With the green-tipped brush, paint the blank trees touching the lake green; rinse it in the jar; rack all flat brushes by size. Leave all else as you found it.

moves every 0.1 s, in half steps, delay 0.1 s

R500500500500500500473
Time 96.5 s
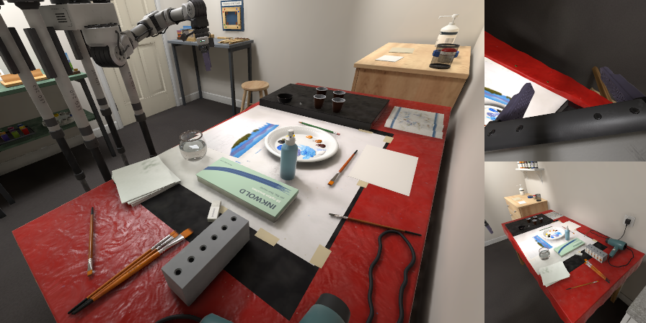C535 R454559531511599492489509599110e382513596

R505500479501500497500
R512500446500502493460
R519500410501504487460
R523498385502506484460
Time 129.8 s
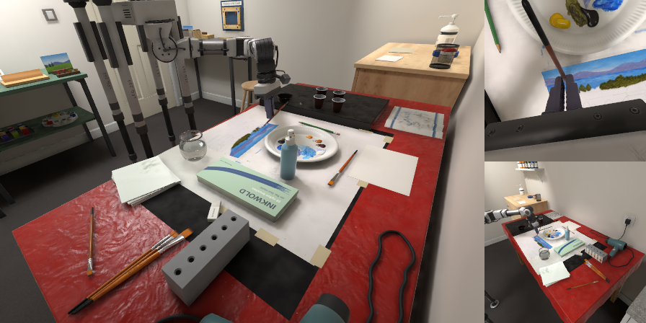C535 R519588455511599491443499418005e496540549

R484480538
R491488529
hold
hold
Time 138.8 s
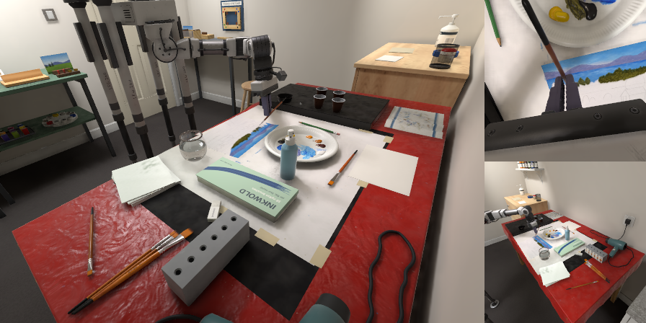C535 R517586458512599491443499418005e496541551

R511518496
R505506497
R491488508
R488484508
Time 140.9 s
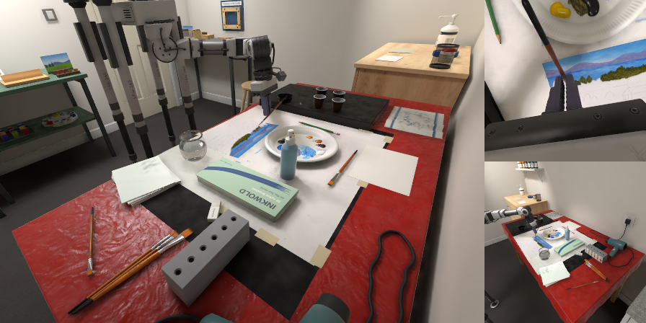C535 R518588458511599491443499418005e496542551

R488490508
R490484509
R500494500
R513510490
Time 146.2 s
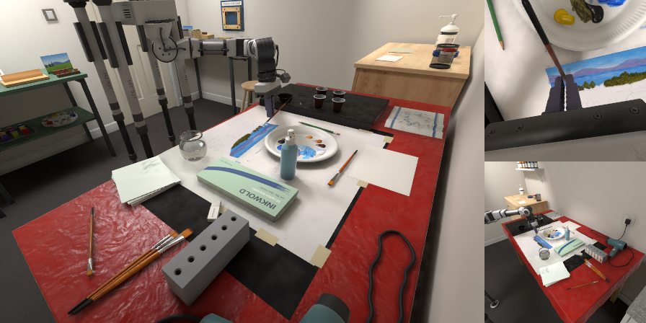C535 R519587458511599491443499418005e496541552

R499494502
R510510491
R516518487
R505506497
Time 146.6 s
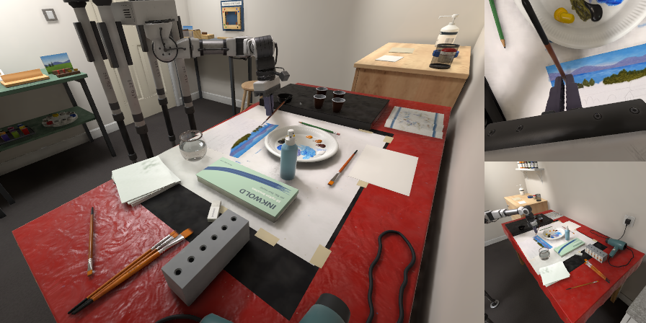C535 R520587458511599491443499418005e496541552

R488488511e498500509
R482484522e495502522
R485494521
R502510507
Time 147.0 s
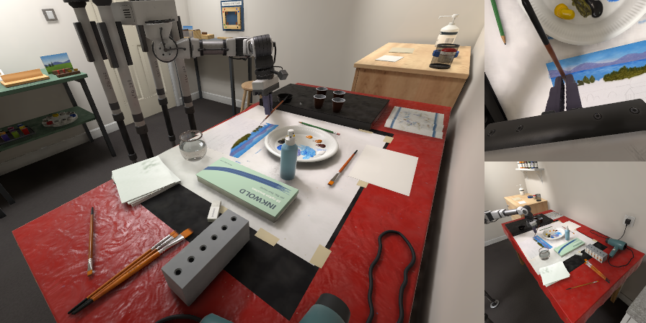C535 R518586460511599491443499418005e495541554

R512516495
R504506498
R489488507
hold
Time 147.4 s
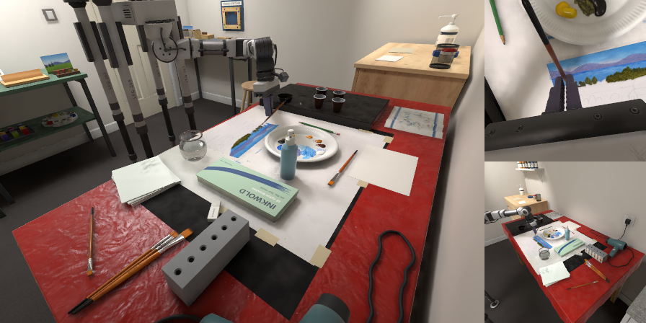C535 R519587460511599491443499418005e495542553

R500494500
R512510492
R517516488
R505506497
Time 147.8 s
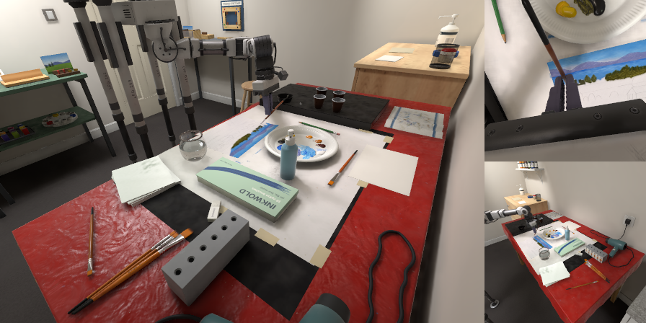C535 R519587460511599491443499418005e495541554

R489488507
hold
R500494500
R513510490
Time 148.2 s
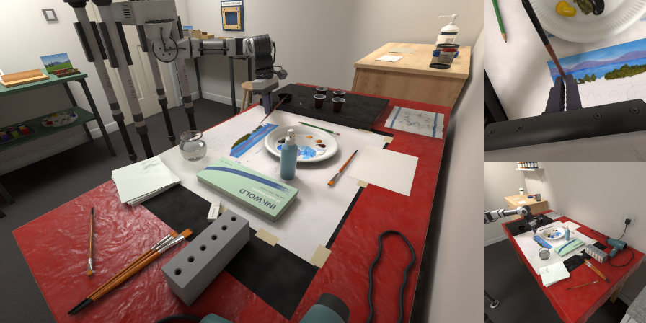C535 R518586461511599491443499418005e495541554

R517516488
R504506498
R491488508
hold
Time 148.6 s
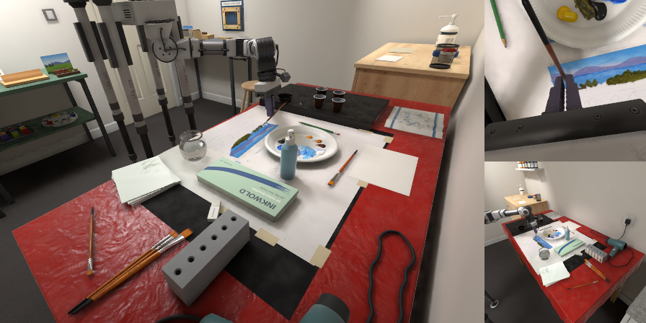C535 R519587460511599491443499418005e495541553

R500494500
R510510491
R516516487
R505506497
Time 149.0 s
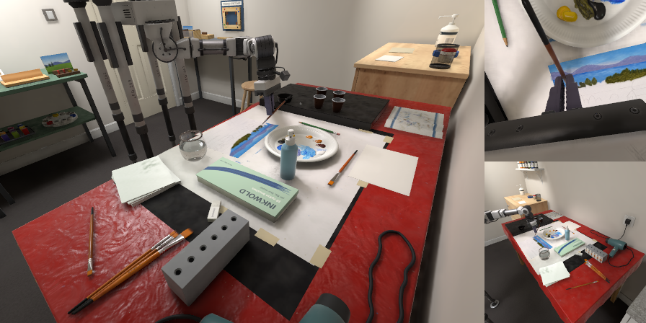C535 R520587459511599491443499418005e496541553

R491488508
hold
R499494502
R510510491
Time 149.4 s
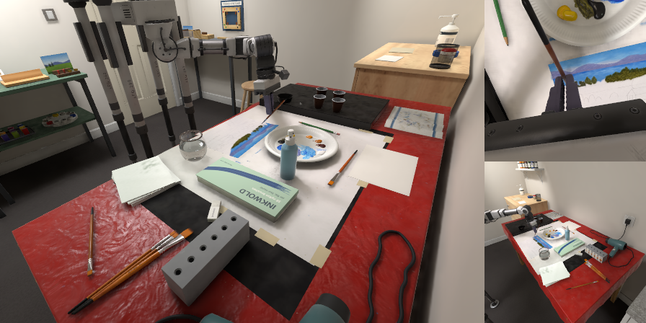C535 R520586460511599491443499418005e495540553

R517516486
R505506497
R488488511e497502513
R483478530
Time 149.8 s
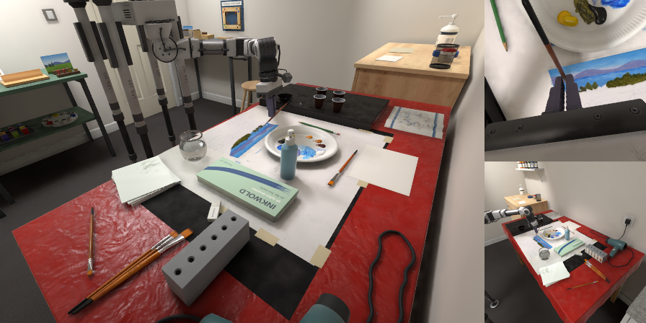C535 R521587459511599491443499418005e496541552

R485480537
R493488528
hold
hold
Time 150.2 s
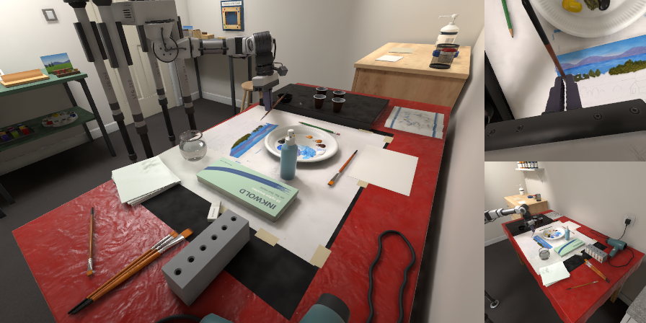C535 R519584464511599490443499418005e494541557

hold
R507502482
R512506466
R510510469
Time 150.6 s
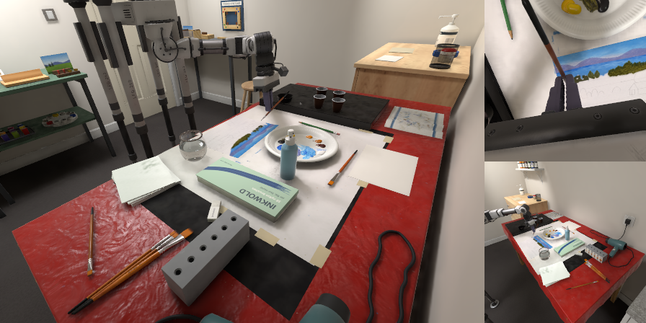C535 R520585461511599491443499418005e495540554

R507510485
R513514490
R517518488
R504506495
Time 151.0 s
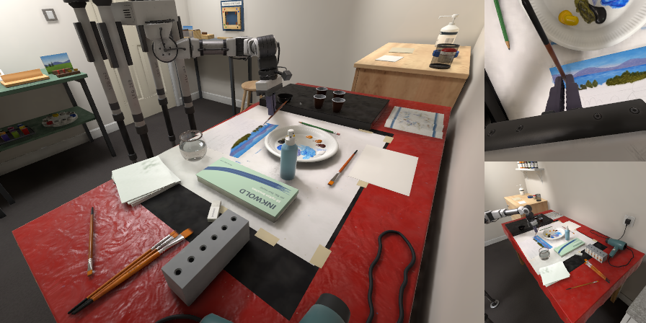C535 R522588458511599491443499418005e496541551

R488488511
R475484524
R475494526
R493510512
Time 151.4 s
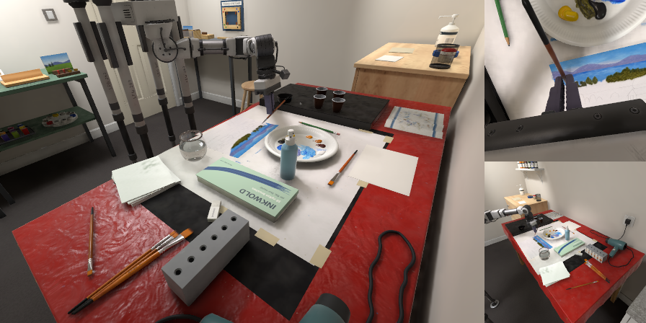C535 R519586461512599491443499418005e495541553

R510518498
R505506497
R489490507
R488484508
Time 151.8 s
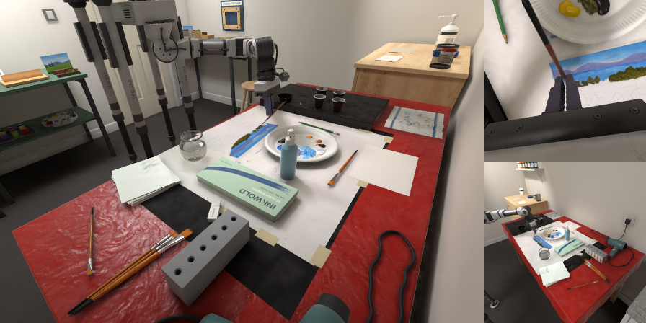C535 R519587462511599491443499418005e495541555

R500494500
R513510490e503508487
R517518486e503516484
R505506497
